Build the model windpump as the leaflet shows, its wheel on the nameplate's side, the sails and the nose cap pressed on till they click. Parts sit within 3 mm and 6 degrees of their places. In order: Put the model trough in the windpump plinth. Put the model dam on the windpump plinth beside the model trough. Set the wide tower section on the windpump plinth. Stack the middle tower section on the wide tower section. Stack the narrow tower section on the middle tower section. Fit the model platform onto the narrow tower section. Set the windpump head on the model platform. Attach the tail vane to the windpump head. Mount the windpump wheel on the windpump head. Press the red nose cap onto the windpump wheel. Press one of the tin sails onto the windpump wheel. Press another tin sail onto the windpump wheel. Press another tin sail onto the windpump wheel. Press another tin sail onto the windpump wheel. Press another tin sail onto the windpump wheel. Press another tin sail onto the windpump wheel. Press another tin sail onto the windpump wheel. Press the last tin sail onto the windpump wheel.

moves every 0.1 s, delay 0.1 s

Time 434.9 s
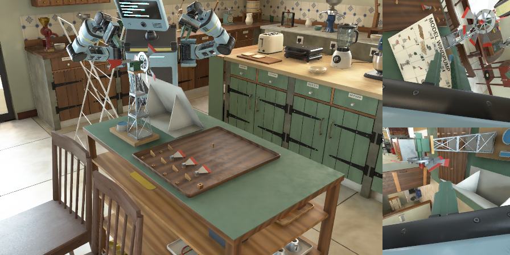C524 R402597738548554431451582530000e326618809 L485591753470561427411454498017e551612816

B485522448
B484524443
B482525438
B481527434
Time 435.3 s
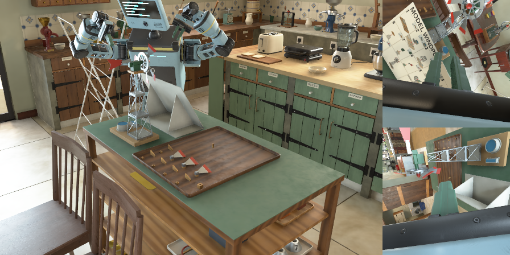C524 R390597749538554425455582536000e324618827 L474591753460561432412454510017e548612807

B481529431
B480531427
B479532424
B478533422
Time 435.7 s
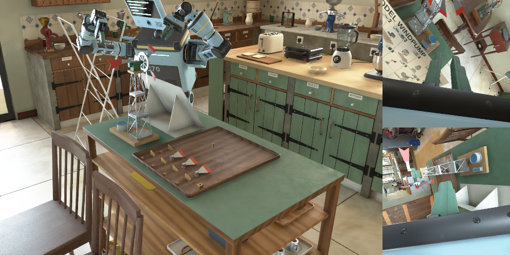C524 R372597772519554418465582545000e328618868 L455591756445561443417454530017e539612790

B478534420
B477535417
B477536415
B477536414
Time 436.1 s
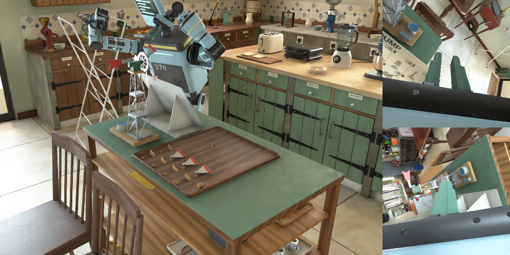C524 R362597796501554416475582552000e337618895 L440591763434561456425454547017e530612779

B477537414
B476537414
B476537414
B477536414
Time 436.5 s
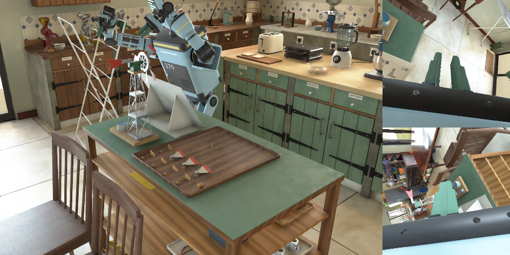C524 R356597831477554419491582557000e364618936 L421591776424561477442454567017e510612765

B477536415
B477535416
B477534418
B478533420
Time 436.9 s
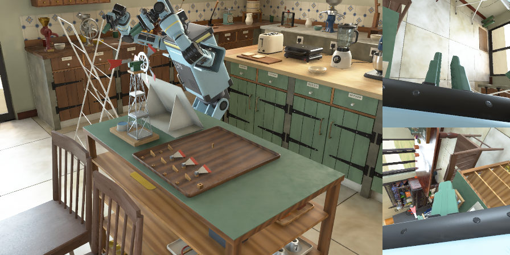C524 R359597858460554426504582557000e386618956 L410591790421561494458454578017e497612760

B479533423
B480532426
B480530428
B481528432
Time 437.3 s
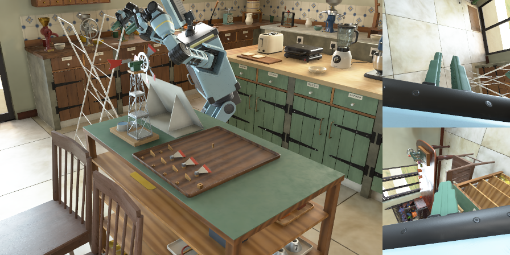C524 R369597887442554439519582554000e425618977 L401591809422561514480453586017e475612758

B482527436
B483525441
B484523445
B486520450
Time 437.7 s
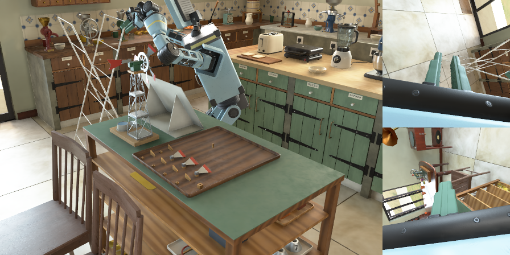C524 R382597906431554451529582550000e452618984 L398591824426561529496453588017e462612759

B487518455
B488516460
B490514465
B491512471
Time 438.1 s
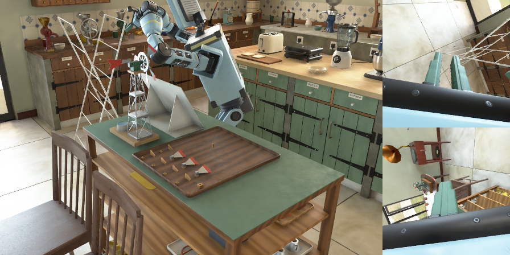C524 R392597919426554460535582546000e470618986 L398591834431561538508454588017e453612762

B493510477
B495507483
B497505488
hold
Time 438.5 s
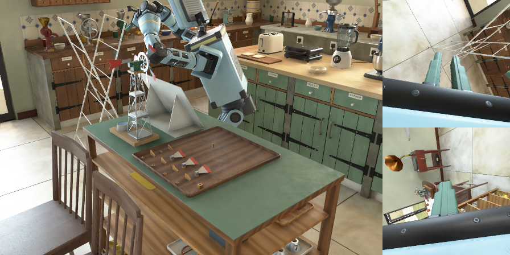C524 R398597924423554465538582543000e479618986 L398591839433561543513453587017e449612763

B498502499
B495504502
B492509503
B488514504
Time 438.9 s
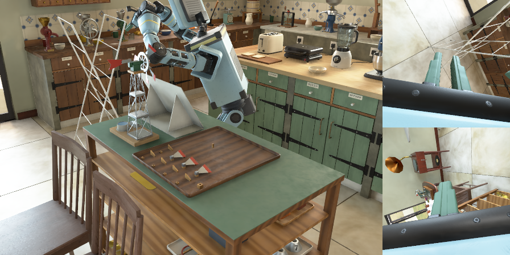C524 R399597923423554465538582543000e480618984 L399592839433561543513454588017e451612761

B484518505
L501500498 B480521507
B477525508
B475528509
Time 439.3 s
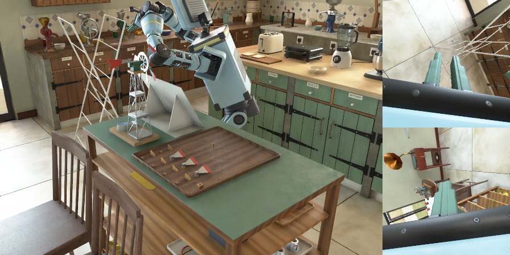C524 R404597911424554464537582544000e484618972 L405592826433561542512454588017e459612749

B473531509
B470533510
B468535511
B466536512
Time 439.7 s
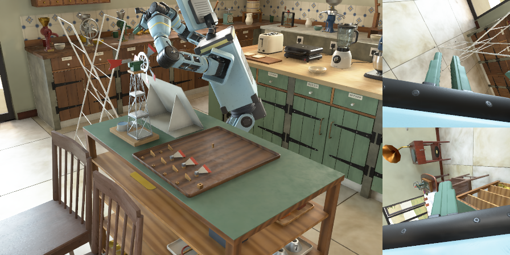C524 R411597894425554462536582545000e489618959 L414592810432561540510453588017e469612735

B466537512
B466538512
B465538512
B466537512
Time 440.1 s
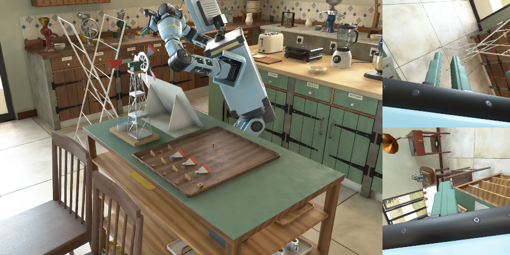C524 R423597868426554459534582546000e500618934 L430591784430561537506453588017e490612709

B467536512
B468535511
B470533511
B472530510
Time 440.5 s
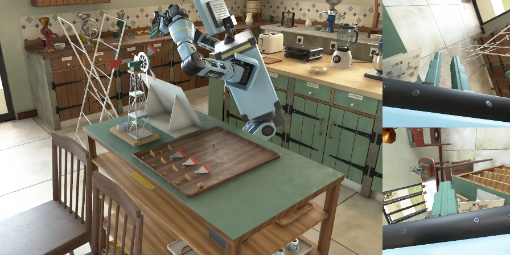C524 R435597846428554457533582547000e509618915 L445591762429561535503453588017e506612690

B475528509
B478525508
B481521507
B484517505
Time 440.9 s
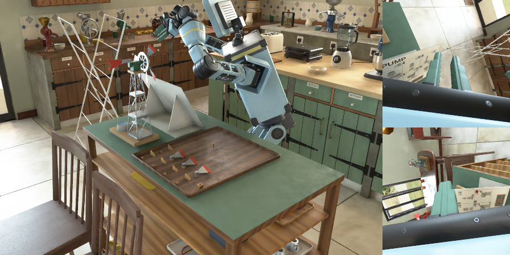C524 R444597830429554455531582548000e515618902 L456591746428561533501453588017e519612677

B487513504
B491509503
B496505502
hold
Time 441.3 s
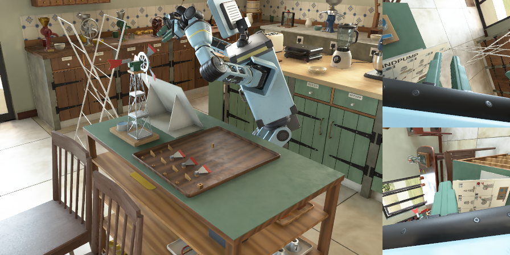C524 R448597823429554454531582549000e518618897 L462591740427561532500453588017e524612672

hold
hold
hold
hold
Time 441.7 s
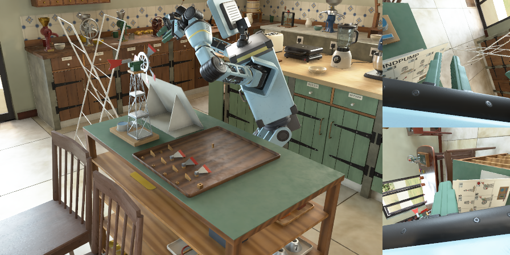C524 R448597823430554454531582549000e518618897 L461591740428561532500454589017e523612672

hold
hold
hold
hold
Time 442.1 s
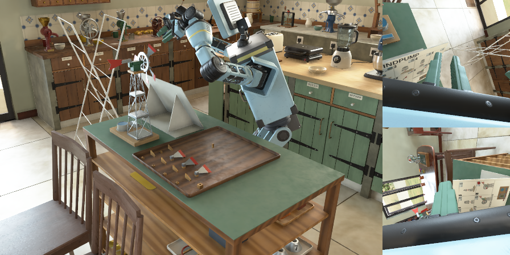C524 R448597823430554454531582549000e518618897 L461591740427561532500453589017e523612672

hold
L505508484501499496514
L509517466502497491500
L512524451503496489500
L514529445503496488500
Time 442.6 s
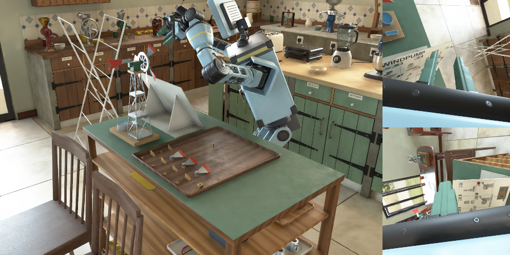C524 R448597823430554454531582549000e518618897 L463595733431565531495452588031e526615668

L513532444502496487500
L511534444502496487500
L510534445501496488500
L509535444500496488500
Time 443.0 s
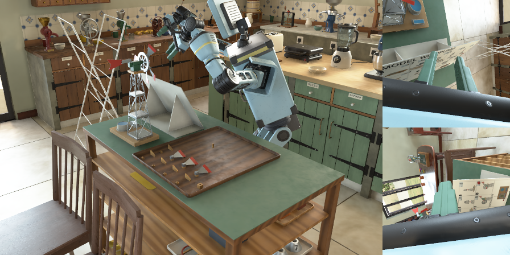C524 R448597823430554454531582549000e518618897 L469610706443576530479451585031e542625653

L508536445500496488500
L507538446500496488500
L506539447499496488500
L504539447498496488500
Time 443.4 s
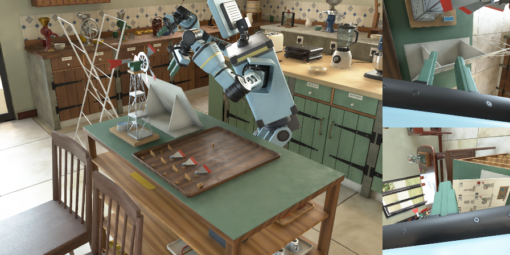C524 R448597823430554454531582549000e518618897 L472626682456585527466456583031e553631648

L503540447497496488500
L503542448497496489500e512504495
L502543449497496489500
L501543451496496489500
